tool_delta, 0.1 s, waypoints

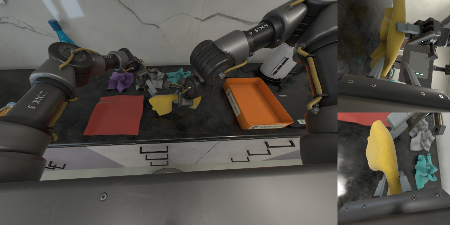R 39 417 366, -28 84 47, -4 -50 86, 29. L -67 405 377, 54 19 -82, 1 -97 -22, 50. Base. Head -3 56. Camera 518, 0 83 56, 100 0 0

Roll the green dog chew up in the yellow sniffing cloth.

R500500500501500500496 L501503497506499504500 B500500499 E499500
